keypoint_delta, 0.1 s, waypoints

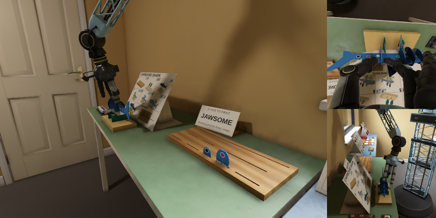R -245 148 790, 18 96 21, -54 -8 84, 20, tips 0 -22 175, 30 113 166, 0 21 177, -30 113 166. Camera 298, -1 25 97, 100 2 0

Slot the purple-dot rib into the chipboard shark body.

R519497417501501493497501501t500499501i500511491m500500501r500511491
